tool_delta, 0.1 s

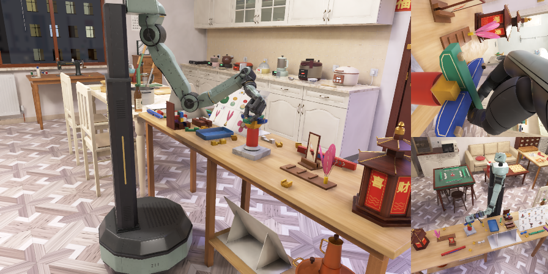R 218 362 1431, -45 76 -47, 70 -3 -71, 3, tips 20 40 148, 22 72 150, 8 53 78, -13 50 70. Base. Camera 556, 1 31 95, 100 -2 0

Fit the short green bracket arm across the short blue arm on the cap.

R500500500500500500497t499500500i500499500m500500500r500500500 B500500500
